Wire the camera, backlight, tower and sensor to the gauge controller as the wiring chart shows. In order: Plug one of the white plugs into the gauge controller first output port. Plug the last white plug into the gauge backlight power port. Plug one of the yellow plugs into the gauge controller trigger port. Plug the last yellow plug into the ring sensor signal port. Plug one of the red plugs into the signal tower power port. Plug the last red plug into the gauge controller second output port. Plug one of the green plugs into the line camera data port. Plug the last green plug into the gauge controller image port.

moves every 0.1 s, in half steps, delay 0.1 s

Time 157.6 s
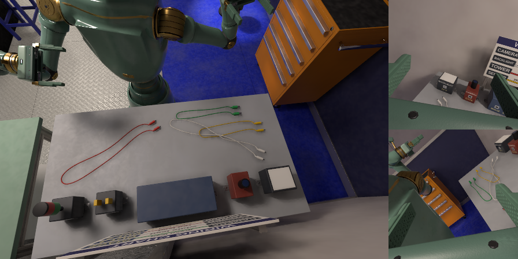C567 R390630363600507500497542409110e324684402 L554596391545507411411503455110e547662443

hold
R493508499499504504500
R480520495496508510500
R463536490494514516500
R447552486492520523500
R440562485491522527500
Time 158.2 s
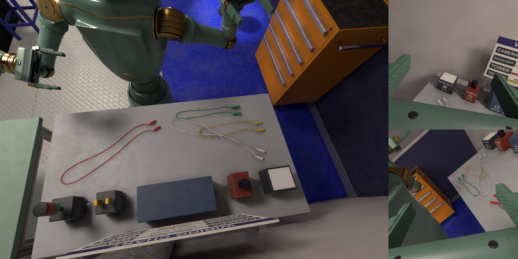C567 R383637361598519490483537409110e316683410 L554596391545507411411503455110e547662443

R439562484490522529500
R439560484491522530500e460486558
R437562485491524530500
R437562485490524529500
R436560484490524529500
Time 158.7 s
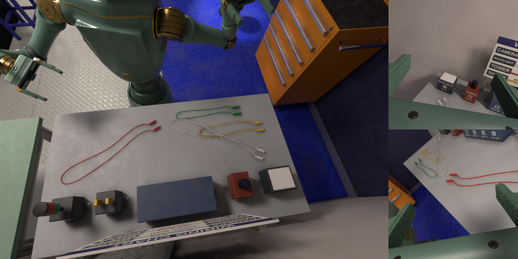C567 R366654357585541467456521412110e306679427 L554596391545507411411503455110e547662443

R434560483493524529500
R434560486493524529500
R443552488493520526500e493496546
R456538492494516521500
R474522495496510513500
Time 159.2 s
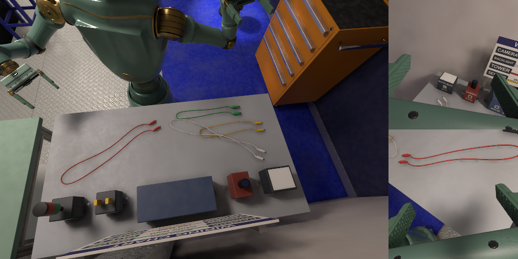C567 R350668353565556449438502422110e303677440 L554596391545507411411503455110e547662443

R490508499
R499502499
hold
hold
hold
L500496500501500499500
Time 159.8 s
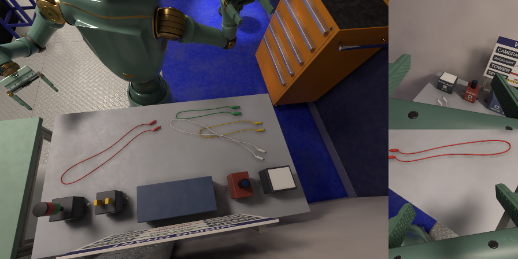C567 R349669353563557448436500423110e302677441 L554596391545507411411503455110e547662443

L501494496503500497500
L502492491504502496500
L504488487504502493500e505488507
L504486481505504491500e505482510
L502484477507504490500e507478507
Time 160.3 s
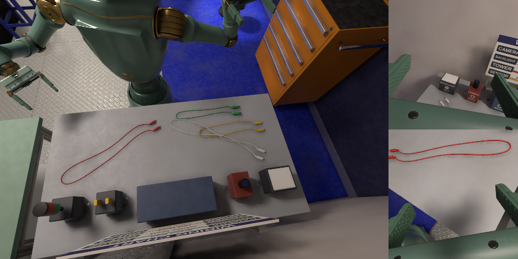C567 R349669353563557448436500423110e302677441 L555593388544508411410509457110e549659445

L502480472508504488500e510472507
L503480467509506487500e508466512
L501480460511508485500e509464511
L501480452511508485500e510460510
L501480446512510484500e512456505
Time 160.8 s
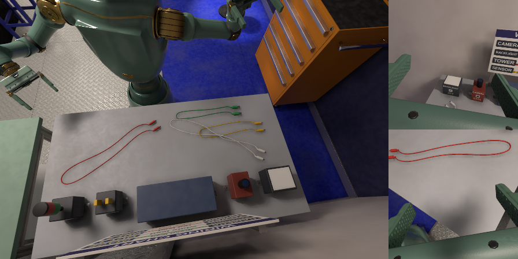C567 R349669353563557448436500423110e302677441 L555588378540512409410524464110e551649447

L499482439513512482500e513454501
L497486432513512482500e514452497
L496492422513514482500e511448494
L494498418513516482500e510448493
L492508411515516484500e511448485
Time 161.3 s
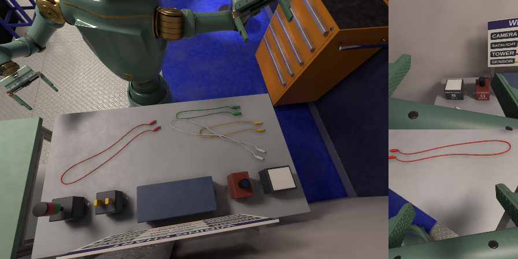C567 R349669353563557448436500423110e302677441 L555585358531519407412543479110e555635446

L489516403515516487500e512448481
L490528398515518487500e509446478
L490542398515520487500e506448473
L487554396515520490500e507452466
L487568396517520491500e507456460
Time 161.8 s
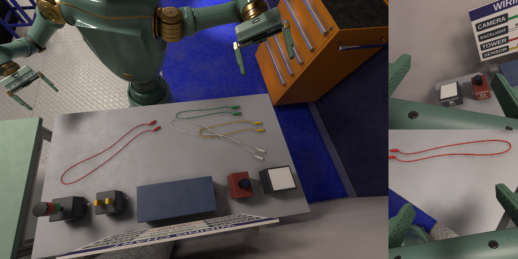C567 R349669353563557448436500423110e302677441 L552594330518530406416555502110e557620438

L489584400515520492500e505460456
L489602403515518495500e504466452
L491616413517516497500e502470448
L494630421517516497500e502478445
L496642434515516498500e502486445
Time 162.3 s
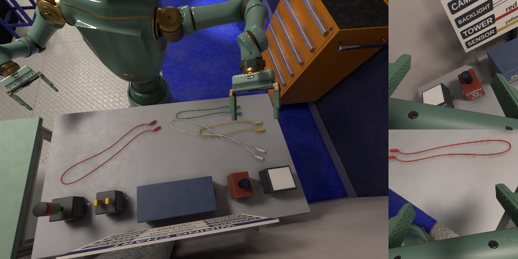C567 R349669353563557448436500423110e302677441 L549623305505545411422557525110e558611424

L494648448514518499500e501494446
L473636461507522504500e499498448
L435602467496528510500e498502452
L398560471482534516500e497502456
L384530478473532524500e497506459
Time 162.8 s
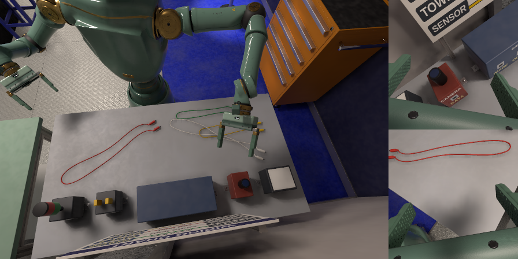C567 R349669353563557448436500423110e302677441 L536654293481545413427553543110e558611410

L395512484467524527500e497508462
L415504492466514528500e497514465
L438500497466502531500e499520472
L455486502468490541500e501526479
L473472505475480553500e499524483
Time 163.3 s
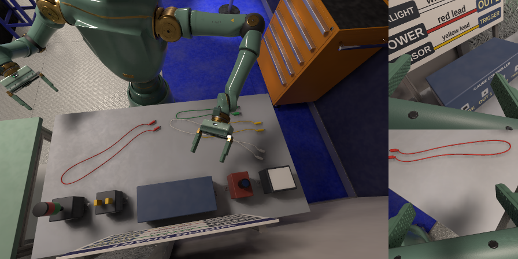C567 R349669353563557448436500423110e302677441 L516655291466509406416542535110e557615402

L490462507481472562500e501524490
L503462506485468563500
L519462504489464556500
L537466499490460546500
L553470492493454534500
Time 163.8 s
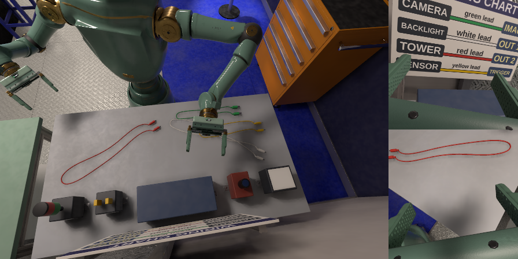C567 R349669353563557448436500423110e302677441 L519646292498486401400496502110e558623400

L569476493497448527500
L581486498502448521500e497548492
L582498508509450517500e496548496
L584514518518450516500e496552502
L579522527522454518500e494552503
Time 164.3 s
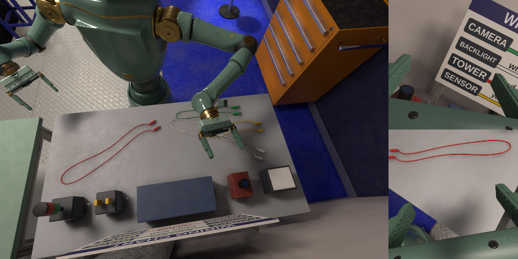C567 R349669353563557448436500423110e302677441 L539644293545496411413478456110e557636399

L571530533526460516500e496550510
L562536539529466516500e495546512
L554538542529472516500e493538510
L547538543530476514500e493536510
L541538544530480514500e493536513
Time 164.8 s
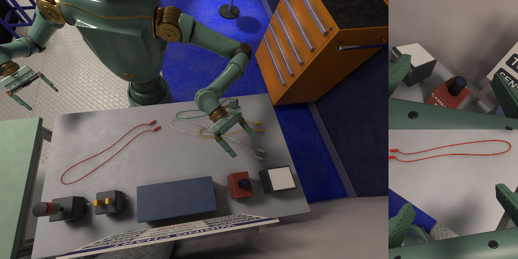C567 R349669353563557448436500423110e302677441 L555654303568526431433483428110e556647402

L534536543527484514500e493530513
L528534540526486513500e495524512
L523528537525490512500e495520509
L518524533522492509500e498514509
L514522529519494509500e498514509
